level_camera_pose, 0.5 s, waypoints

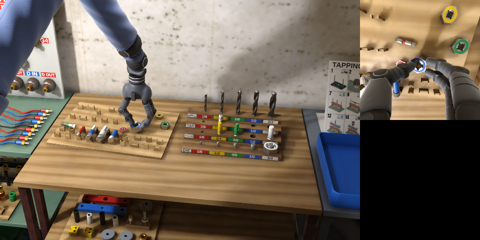R -157 913 1452, -3 100 1, 98 3 -22, 23, tips 0 -23 174, 15 23 176, -15 23 177. Base. Camera 967, 0 53 85, 100 -1 0
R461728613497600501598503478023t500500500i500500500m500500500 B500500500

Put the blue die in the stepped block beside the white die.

R478712608498600501582502443008t500515496i500491498m500488497
